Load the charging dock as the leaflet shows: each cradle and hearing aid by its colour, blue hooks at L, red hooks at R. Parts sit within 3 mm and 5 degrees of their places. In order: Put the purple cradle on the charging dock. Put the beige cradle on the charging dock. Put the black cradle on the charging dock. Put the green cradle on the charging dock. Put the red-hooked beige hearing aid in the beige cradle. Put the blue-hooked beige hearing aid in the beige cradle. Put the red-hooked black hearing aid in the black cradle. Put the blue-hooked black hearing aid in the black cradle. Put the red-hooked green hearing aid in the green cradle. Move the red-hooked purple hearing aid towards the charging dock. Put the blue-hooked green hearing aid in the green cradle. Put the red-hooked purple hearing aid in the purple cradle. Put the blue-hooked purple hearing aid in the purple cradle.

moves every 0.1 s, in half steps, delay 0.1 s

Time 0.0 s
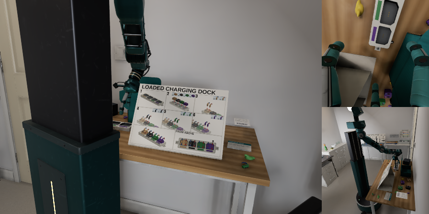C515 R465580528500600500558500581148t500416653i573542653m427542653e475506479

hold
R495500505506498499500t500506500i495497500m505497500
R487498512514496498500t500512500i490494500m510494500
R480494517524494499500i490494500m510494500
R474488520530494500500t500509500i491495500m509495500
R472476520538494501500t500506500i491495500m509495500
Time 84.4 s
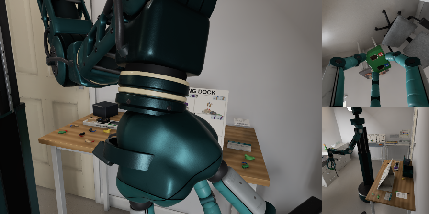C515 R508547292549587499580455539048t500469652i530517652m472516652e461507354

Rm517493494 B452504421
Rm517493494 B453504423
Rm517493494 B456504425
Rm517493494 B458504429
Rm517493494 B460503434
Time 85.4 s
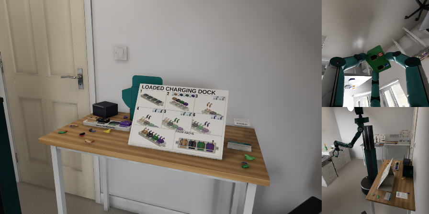C515 R398547264542587474589455493049t500469652i530517652m472516652e387507340

R504500500m518494494 B476502465
Rm518494494 B480501470
Rm518494494 B483501476
R504500500m518494494 B487501480
R504500500m518494494 B490501484
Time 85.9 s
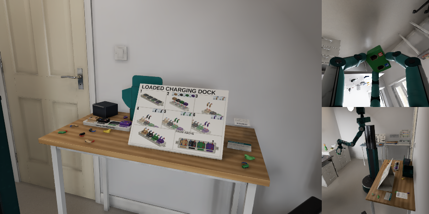C515 R372547266539587469588455483048t500469652i530517652m472516652e368507344

R504500500m518494494 B494501489
Rm518494494 B497501494
Rm518494494 B499501499
Rm518494494 B500501504
Rm518494494 B500501511
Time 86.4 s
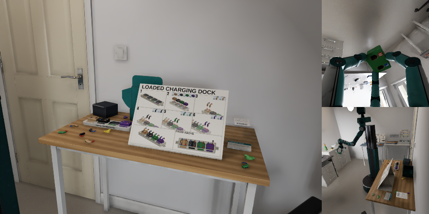C515 R366547267538587468587455480048t500469652i530517652m472516652e363507345

Rm518494494 B500501518
Rm518494494 B500501524
R502500502m517494494 B500501530
Rm517494494 B500501536
Rm517494494 B500501542
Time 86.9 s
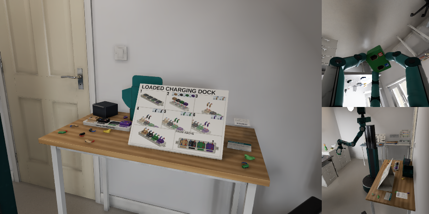C515 R378547269540587471588455487049t500469652i530517652m472516652e368507347

Ri481489492m518494494 B500501547
R502498502m517494494 B500501551
Rm517494494 B499501557
Ri482490493m517494494 B499501562
Rm517494494 B499501566
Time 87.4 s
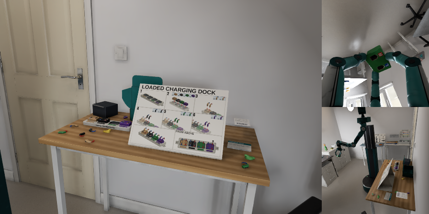C515 R405547277545587480589455504048t500469652i530517652m472516652e380507351

Rm517494494 B500501570
R502500500m517494494 B499501573
Rm517494494 B499501576
Rm517495494 B499501580
Rm517495494 B499501583
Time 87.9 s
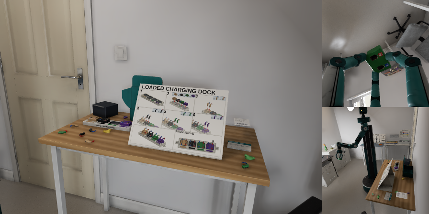C515 R440547296549587492585455528048t500469652i530517652m472516652e395507361

Rm517495494 B499501584
Rm517495494 B499501585
Rm517495494 B499501586
Rm517495494 B499501588
Rm517495494 B499501589
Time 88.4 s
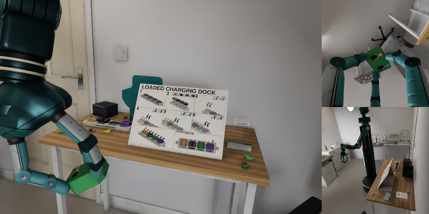C515 R469547326549587506574455550048t500469652i530517652m472516652e410507377

Rm517495494 B499501588
Rm517495494 B499502588
Rm517495494 B499502587
Rm517495494 B499502585
Rm517495494 B499502583
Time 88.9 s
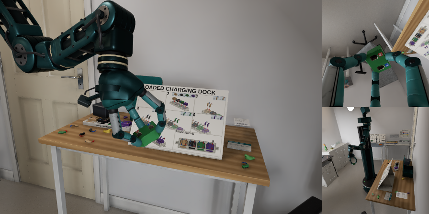C515 R492547373544587523551455573048t500469652i530517652m472516652e418507398

Rm517495494 B499502580
Rm517495494 B498502578
Rm517495494 B498502575
Rm517495494 B498502573
Rm517495494 B498502568
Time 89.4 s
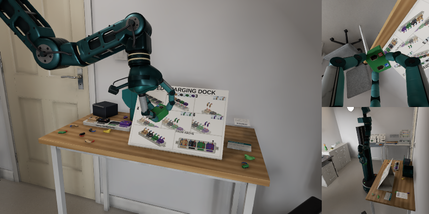C515 R498547415535587534528455585048t500469652i530517652m472516652e420507418

Rm517495494 B498502564
Rm517495494 B498502560
Rm517495494 B498502555
R500500498m517495494 B498503550
Rm517495494 B498503545
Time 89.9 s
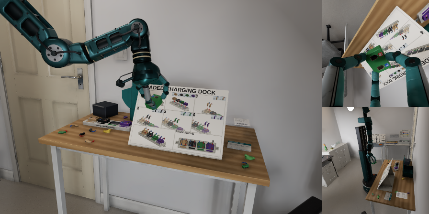C515 R494547448527587541509455589048t500469652i530517652m472516652e417507434

Rm517495494 B498503540
Rm517495494 B499503534
Rm517495494 B499503528
Rm517495494 B499503522
R500500498m517495494 B499503516
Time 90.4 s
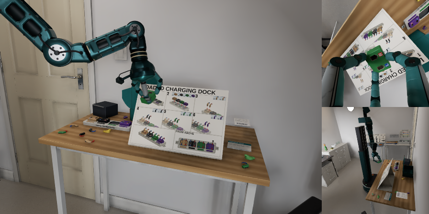C515 R488547466521587544497455589048t500469652i530517652m472516652e414507443

R501498496m517495494 B499503510
Rm517495494
Rm517495494
R500500500m517495494
Rm517495494
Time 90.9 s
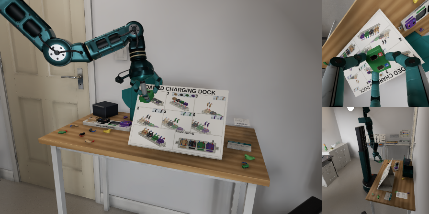C515 R487547468520587545495455589048t500469652i530517652m472516652e413507444

Rt501512496m517495494
Rm517495494
Rm517495494
Rm517496494
Rm517496494
Rm517496495
Rm517496495
R500502500m517496495 B500500500
R500512500i482489493m517496494e500512500
R500526500m517496494e500526500
